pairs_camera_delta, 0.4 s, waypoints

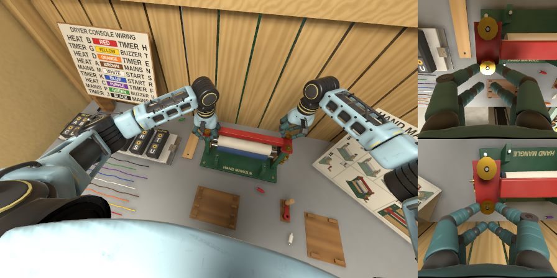R 333 -28 653, 0 55 84, -97 -21 13, 20, tips 18 -18 130, 19 19 130, -19 8 127, -19 -7 127. L -11 -18 646, 0 55 84, 97 21 -13, 22, tips 18 19 130, 19 -19 130, -19 -13 129, -19 13 129. Base. Camera 1548, 0 -55 -84

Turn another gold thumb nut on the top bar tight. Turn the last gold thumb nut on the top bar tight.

R: position x=+13 y=+9 z=-7 rotation rx=-0.4 ry=+31.6 rz=+48.6 grip=-15 thumb thumb_x=+0 thumb_y=+7 thumb_z=-2 index index_x=+0 index_y=-12 index_z=-4 middle middle_x=+0 middle_y=-1 middle_z=+0 ring ring_x=+0 ring_y=+1 ring_z=+0 | L: position x=-13 y=-11 z=+8 rotation rx=-0.3 ry=+32.1 rz=+48.5 grip=-15 thumb thumb_x=+1 thumb_y=-7 thumb_z=-2 index index_x=+0 index_y=+9 index_z=-3 middle middle_x=+0 middle_y=+4 middle_z=-2 ring ring_x=+0 ring_y=-4 ring_z=-2 | base forward=+0 left=+0 turn_left=+0.0
